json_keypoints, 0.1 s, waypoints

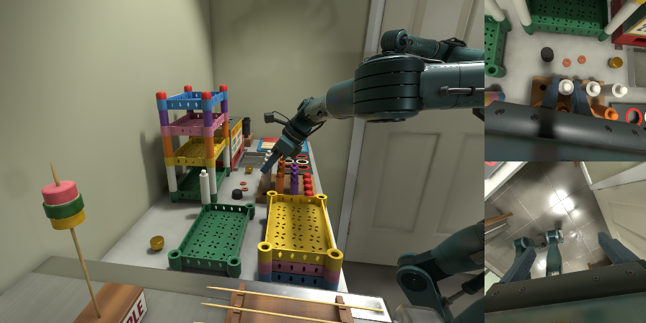R 347 -288 233, 0 0 -100, 0 -100 0, 110. L 624 103 88, 56 10 -82, 18 -98 0, 21. Base. Camera 348 751 379, 45 -82 -36, -88 -48 -2
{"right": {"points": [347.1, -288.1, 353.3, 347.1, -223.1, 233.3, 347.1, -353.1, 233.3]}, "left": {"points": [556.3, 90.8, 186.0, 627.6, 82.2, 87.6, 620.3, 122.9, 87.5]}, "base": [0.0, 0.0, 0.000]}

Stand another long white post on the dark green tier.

{"left": {"points": [555.9, 91.2, 200.8, 625.7, 92.5, 102.6, 622.2, 112.6, 102.5]}, "base": [0.0, -0.1, 0.000]}
